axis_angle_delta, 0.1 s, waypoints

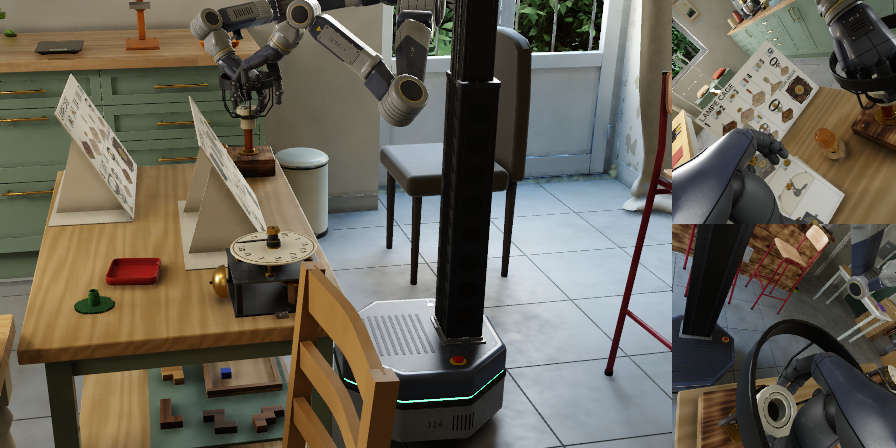R 505 40 980, 0 -1 -100, -80 61 -1, 56, tips 14 11 124, 24 82 126, 6 82 125, -10 40 66, -22 39 59. L 482 282 1061, 0 0 -100, -94 34 0, 74, tips 15 -2 125, 24 -91 126, 6 -91 126, -10 -40 66, -21 -39 59. Base. Camera 577 2427 1576, -12 -92 -36, -99 13 1

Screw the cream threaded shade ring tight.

right position: 0.0 0.0 -0.1; rotation: 0.00 0.00 -1.00 23.6; gripper: 3.9; thumb: 0.2 1.9 -0.2; index: -0.1 -1.1 -0.1; middle: 0.0 -0.9 -0.1; ring: 0.0 0.0 -0.4; little: 0.1 0.1 -0.4
left position: 0.0 0.0 0.0; rotation: -0.45 -0.38 -0.81 0.6; thumb: 0.0 0.0 0.0; index: 0.0 0.0 0.0; middle: 0.0 0.1 -0.1; ring: 0.0 0.0 0.0; little: 0.0 0.0 0.1
base: 0.0 0.0 0.0
